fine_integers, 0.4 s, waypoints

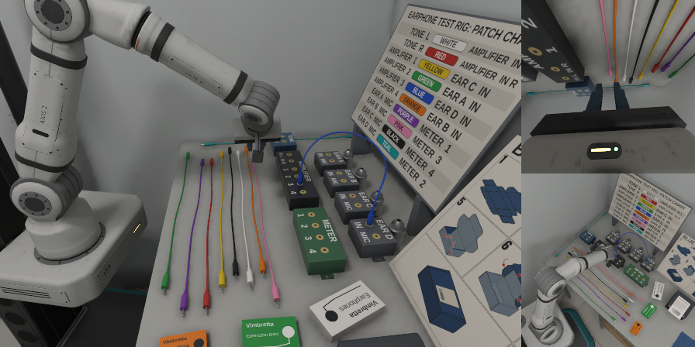R 505 234 883, -15 62 -77, -97 -24 -1, 20. Camera 640 -533 1281, -14 84 -53, 99 15 -1
50483,23374,88268,-20593,16043,7417,2028

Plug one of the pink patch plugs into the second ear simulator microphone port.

49660,25455,86009,-20635,16000,7432,1728
